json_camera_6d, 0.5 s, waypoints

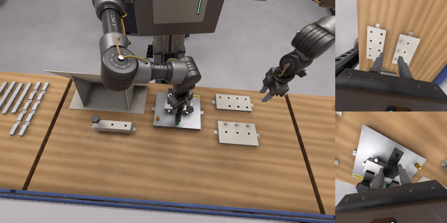R 55 -13 861, -3 48 88, -81 50 -30, 36. L 432 -73 774, -3 48 88, -7 87 -48, 38. Base. Camera 857, 3 -48 -88
{"right": {"position": [0.055, -0.013, 0.861], "rotation": [0.583, 0.720, -0.376, -0.812, 0.498, -0.304], "gripper": 0.036}, "left": {"position": [0.432, -0.073, 0.774], "rotation": [0.997, 0.079, -0.007, -0.073, 0.874, -0.480], "gripper": 0.038}, "base": [0.000, 0.000, 0.000]}

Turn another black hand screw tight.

{"right": {"position": [0.057, -0.013, 0.861], "rotation": [0.615, 0.700, -0.364, -0.788, 0.527, -0.318], "gripper": 0.047}, "left": {"position": [0.432, -0.073, 0.774], "rotation": [0.997, 0.079, -0.006, -0.073, 0.874, -0.481], "gripper": 0.038}, "base": [0.000, 0.000, 0.000]}
